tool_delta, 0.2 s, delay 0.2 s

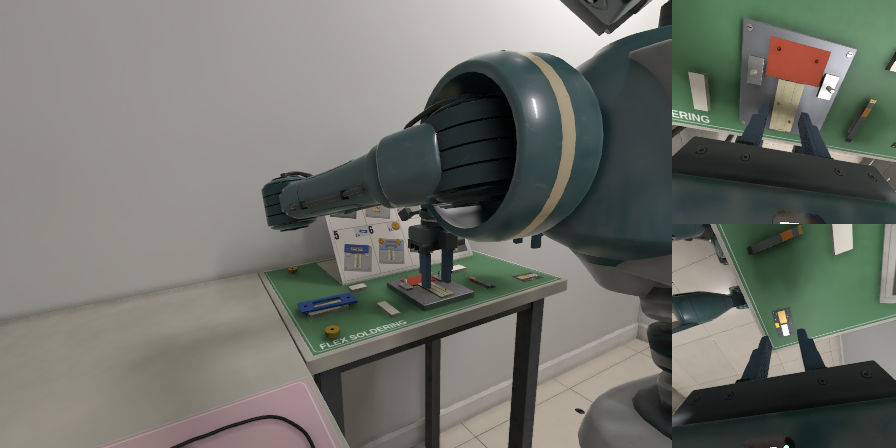R 434 218 710, 0 100 0, -32 0 95, 37. L 200 270 635, 0 100 0, 92 0 39, 42. Base. Camera 1161, -1 21 98, 100 6 0

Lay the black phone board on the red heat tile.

R500501552500500500488 L513440469500500546500 B500500500
